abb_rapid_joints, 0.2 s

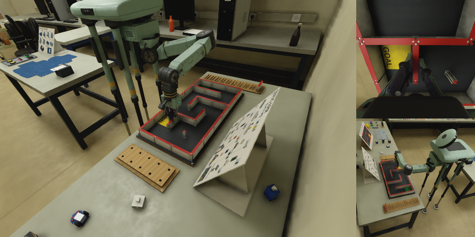R joints -19 104 93 114 78 81 -4, 576 -281 811, 0 0 -100, 100 0 0, 11. Torso joints 597. Base. Camera 1021 -807 1382, -48 60 -64, 82 57 -7
MoveAbsJ [-18.6,104.5,93.1,114.3,78.1,81.3,-4.2], vmax, fine, tool0;
g_MoveTo 10.9;
Set_torso [597.0];
Set_base [0.0,0.0,0.0];

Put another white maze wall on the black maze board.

g_MoveTo 25.1;
Set_base [0.0,-0.1,0.0];
